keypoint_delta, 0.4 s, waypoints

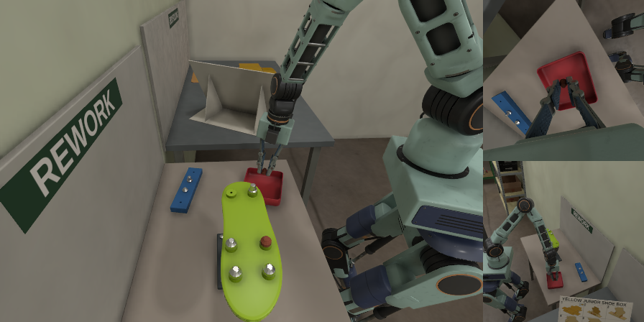R 90 501 660, -12 99 4, 94 12 -31, 17. Base. Camera 576, 1 58 81, 100 -2 0

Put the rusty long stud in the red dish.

R502503502505501499494500502 B500500500
